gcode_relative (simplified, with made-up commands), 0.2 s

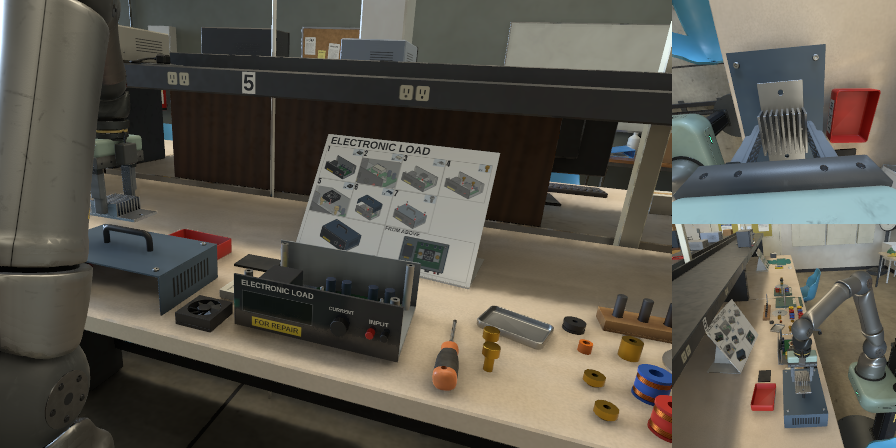R 444 261 155, 0 0 -100, 100 0 0, 59. Base. Camera -194 -362 388, 91 28 -30, 31 -95 6

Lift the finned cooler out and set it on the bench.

G91 G1 X-1.9 Y46.1 Z0.0 A0.0 B0.0 C0.0 S49.4
